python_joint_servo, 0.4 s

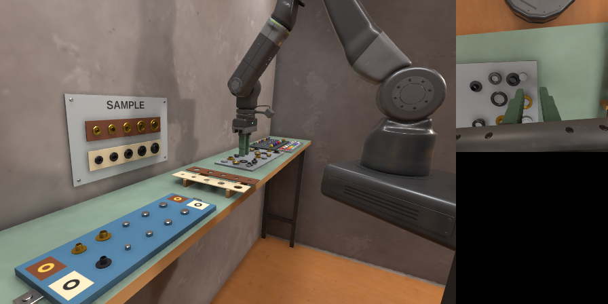R joints -32 45 100 0 35 0, 460 175 63, -1 0 -100, -52 85 0, 24. Torso joints 494. Base. Camera -217 654 244, 83 -51 -22, -51 -86 5
arm.servo_j([-0.560, 0.789, 1.752, 0.007, 0.605, 0.004])
arm.gripper.move(0.024)
torso.move(0.494)
base.move(0.000, 0.000, 0.000)

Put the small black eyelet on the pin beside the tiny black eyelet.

arm.servo_j([-0.345, 0.830, 1.686, -0.006, 0.629, -0.200])
